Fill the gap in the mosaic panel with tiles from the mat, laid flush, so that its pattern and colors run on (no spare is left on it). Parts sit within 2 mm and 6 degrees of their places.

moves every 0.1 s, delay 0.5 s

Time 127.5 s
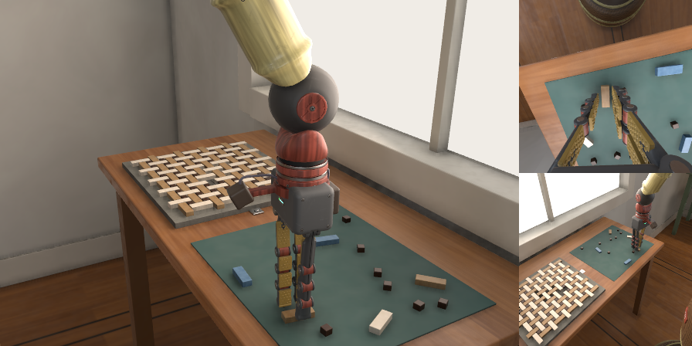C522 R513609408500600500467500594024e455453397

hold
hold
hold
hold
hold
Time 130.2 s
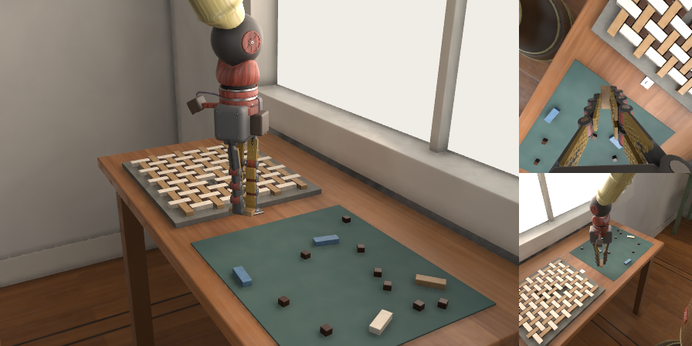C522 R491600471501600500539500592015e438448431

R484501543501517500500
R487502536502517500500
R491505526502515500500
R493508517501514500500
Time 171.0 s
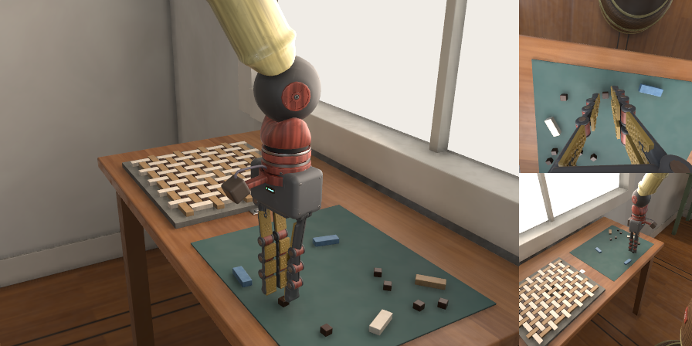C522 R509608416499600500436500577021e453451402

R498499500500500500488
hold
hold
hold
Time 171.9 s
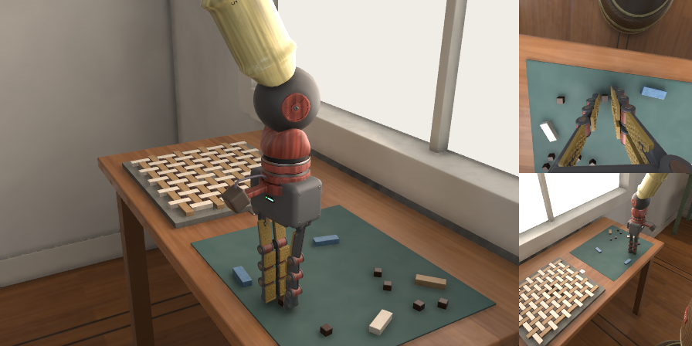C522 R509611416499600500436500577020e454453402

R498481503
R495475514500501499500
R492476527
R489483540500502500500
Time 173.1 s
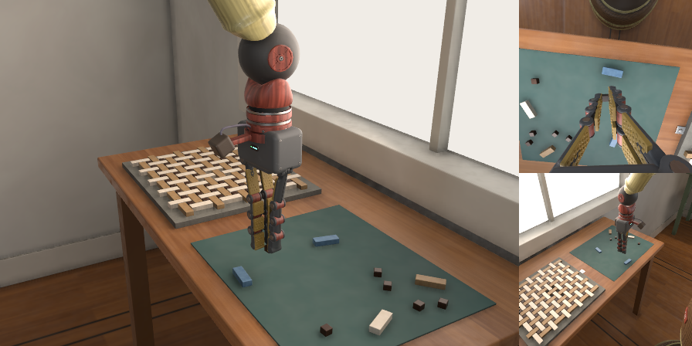C522 R504600435500600500438500579011e446446413

R486498551501502500500
R486499550501502500500
R487498551501502500500
R486498551501502500500
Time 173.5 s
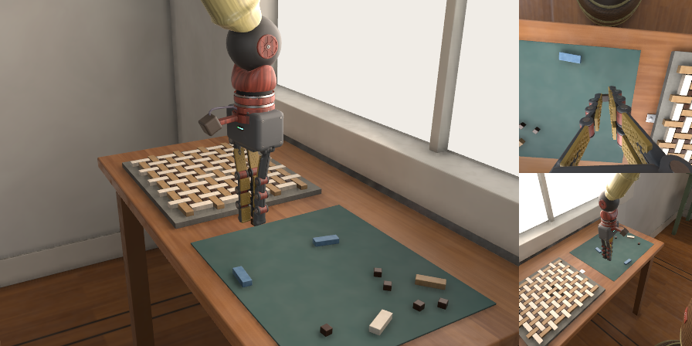C522 R497600460500600499441501581011e442448425

R486498551501502500500
R487498550501502500500
R487499550
R487499551501502500500
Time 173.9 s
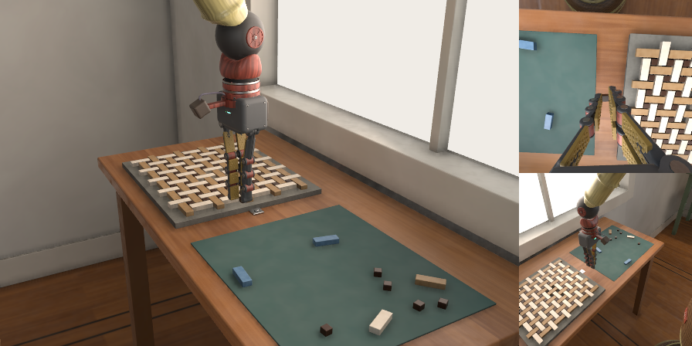C522 R491600483500600499444501583011e438452437

R487499549501502500500
R488500543501502500500
R490503536502502500500
R493506527502502500500
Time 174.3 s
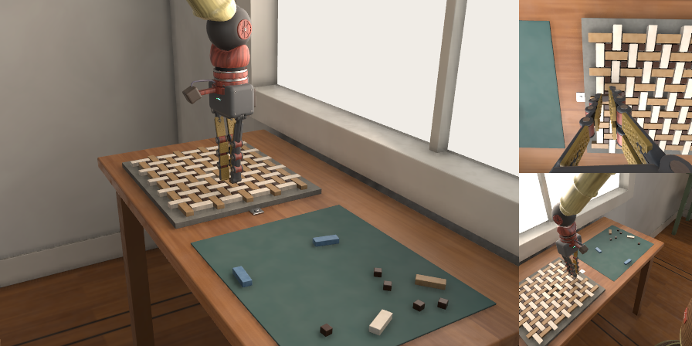C522 R486600502500600499446501584011e434458449

R495508518501502500500
R498508508
R499506502
hold
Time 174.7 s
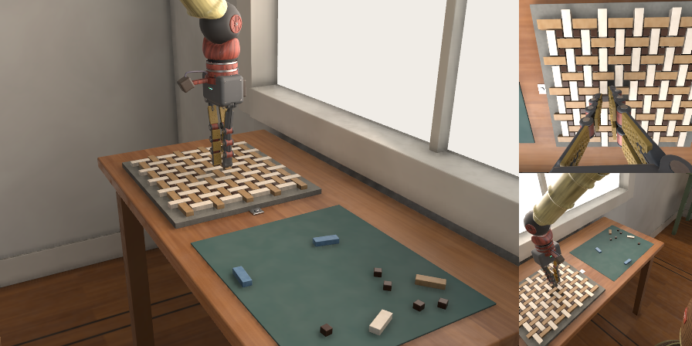C522 R480601527500600499449501586011e431466460

hold
hold
hold
hold
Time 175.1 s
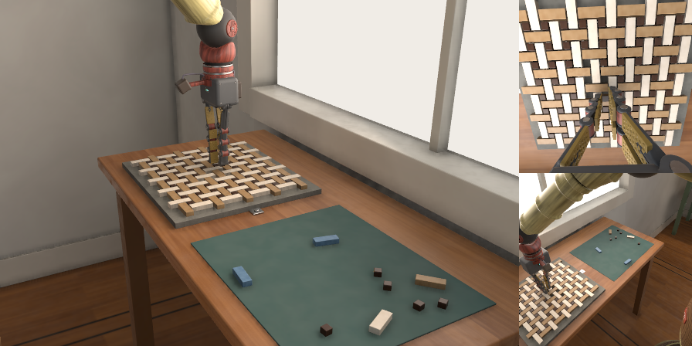C522 R478604536500600499451501587011e430472465

hold
R501499498
R501498497
hold
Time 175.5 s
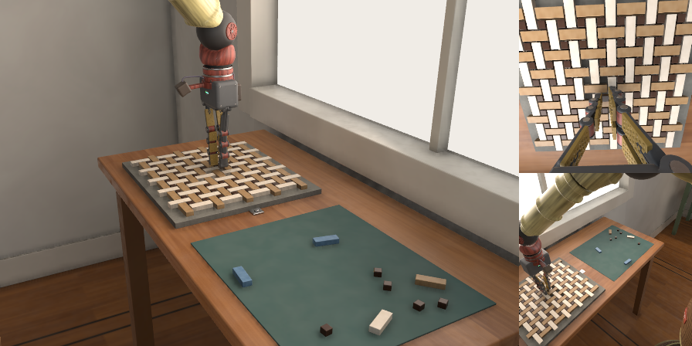C522 R477605536500600500451500587011e430473465

R500498498
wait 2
R500500499
R500502499
R500503499
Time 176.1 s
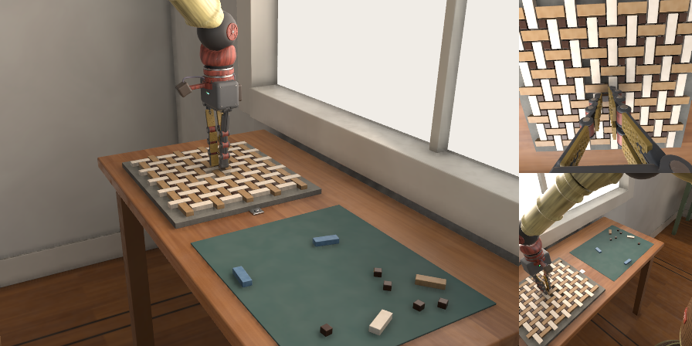C522 R478605535500600500451500587011e430473465

R500502498500500500505
hold
hold
hold
hold
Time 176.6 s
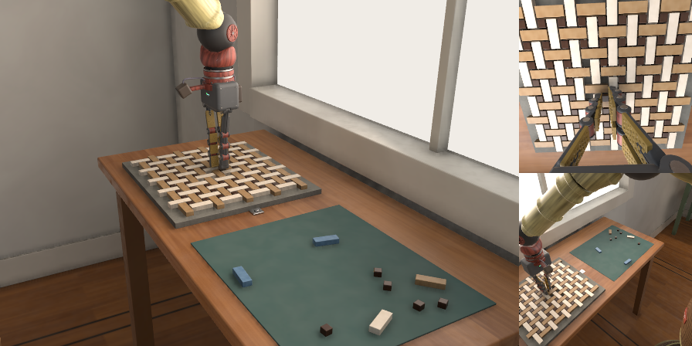C522 R478606535500600500451500587011e430473465

hold
hold
hold
R497496504
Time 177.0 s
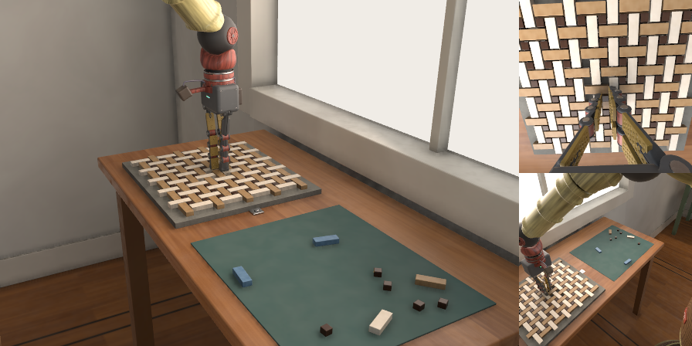C522 R478607535500600499451500587014e430474465

R495494508
R496496507
R498500502
R499501499
R500501499
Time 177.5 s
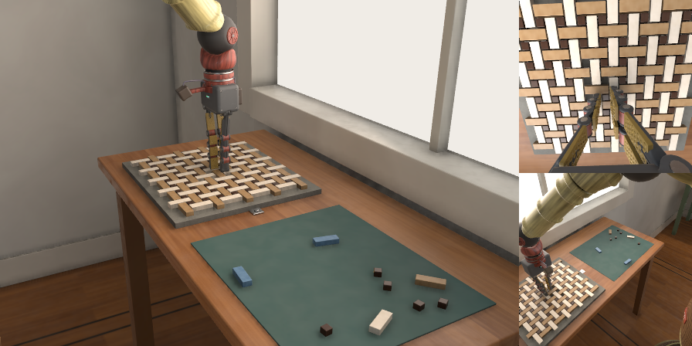C522 R478607535500600499451500587017e430474465

hold
hold
hold
hold
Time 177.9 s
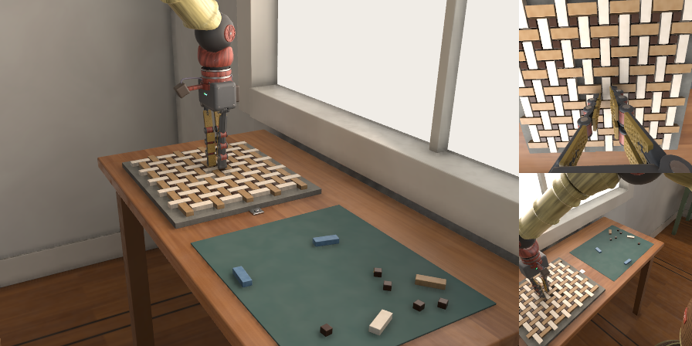C522 R476607538500600499451501587017e429475467

R501492497500501500504
R503484493500502500500
R511480482501504500500
R518483470501506500500
R525489461500507500500
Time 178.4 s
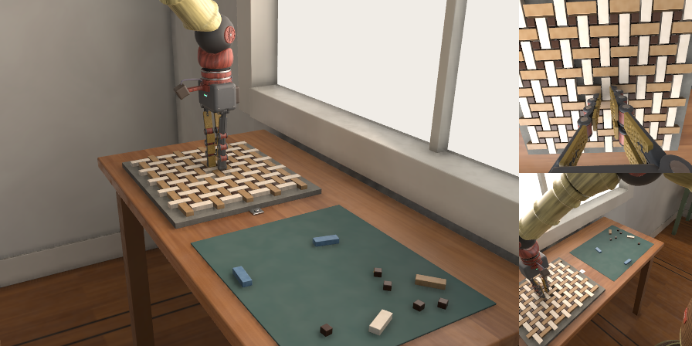C522 R476607538500600500451500587016e429475467

R529494457500507500500
R529498456499507501500
R529498456499507500500
R529498456500508500500
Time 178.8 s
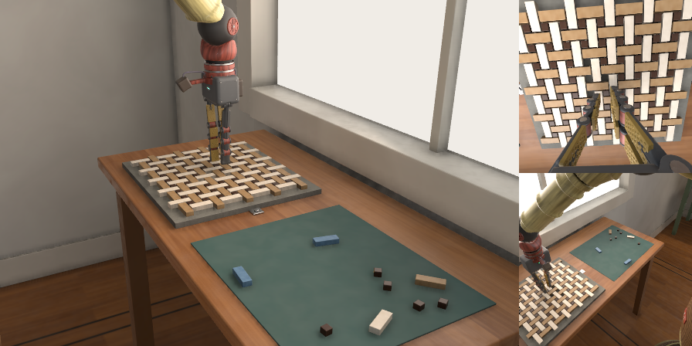C522 R479602534500600500455500589020e430471464

R529498455500508500500
R529498454499507500500
R529498454499507499500
R529499455500508499500
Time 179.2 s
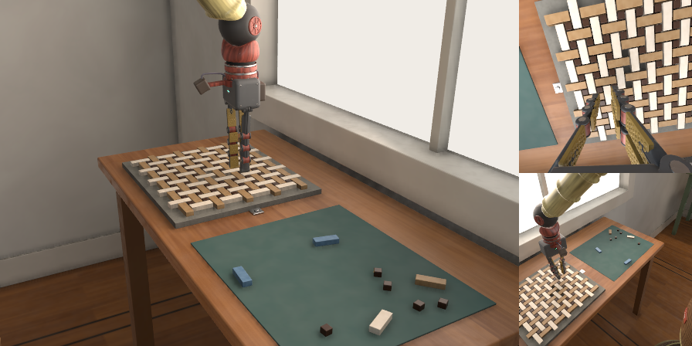C522 R492600516499600500464500593020e436465455

R528498456500508500500
R528498456499507500500
R529498456499507500500
R529498456499508500500
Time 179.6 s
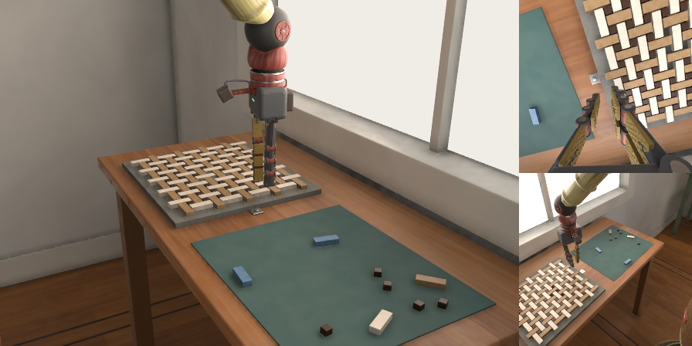C522 R505600497499600500475500597020e443462445

R528498456500508499500
R528498456500507499500
R528498456499507499500
R528498456499508499500
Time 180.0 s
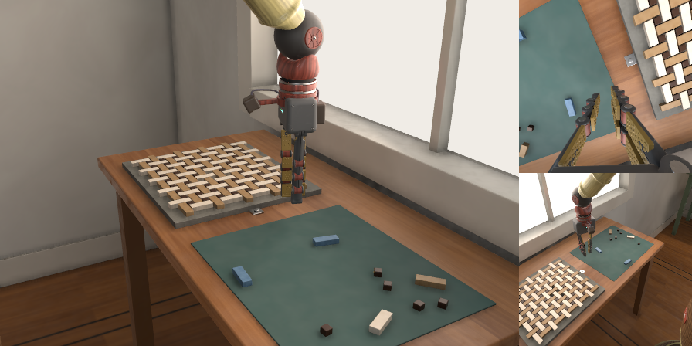C522 R517600478499600500486500599020e450461434

R526500457499508500500
R524502461500507500500
R521505467500507499500
R515509475499507499500
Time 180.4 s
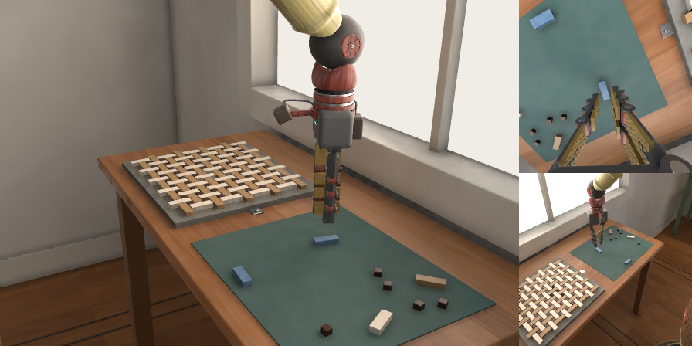C522 R531600459499600501498499600020e457462424

R510511483499507499500
R504511492499505499500
R501508497
R498504500500501500500
